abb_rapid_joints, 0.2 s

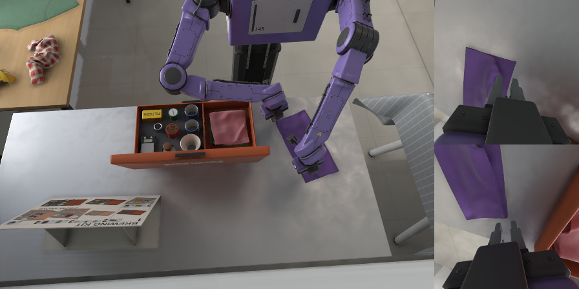R joints 69 31 88 114 -78 -87 88, 352 7 67, -12 24 -96, 32 -91 -26, 20. L joints 108 -13 18 60 -11 -68 74, 582 91 65, -2 22 -98, 32 -92 -21, 20. Torso joints 837. Base. Camera 916 -259 1111, -40 2 -92, 7 100 -1
T_ROB_R: MoveAbsJ [68.6,31.0,87.9,113.9,-78.4,-86.6,87.9], vmax, fine, tool0;
T_ROB_R: g_MoveTo 19.9;
T_ROB_L: MoveAbsJ [108.4,-12.9,18.2,60.3,-11.4,-67.5,74.3], vmax, fine, tool0;
T_ROB_L: g_MoveTo 20.5;
Set_torso [836.6];
Set_base [0.0,0.0,0.0];

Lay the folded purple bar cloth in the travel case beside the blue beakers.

T_ROB_R: MoveAbsJ [71.6,28.4,87.3,114.2,-77.1,-89.4,92.7], vmax, fine, tool0;
T_ROB_L: MoveAbsJ [113.2,-10.7,19.2,66.8,-12.3,-63.4,73.1], vmax, fine, tool0;
Set_torso [835.2];
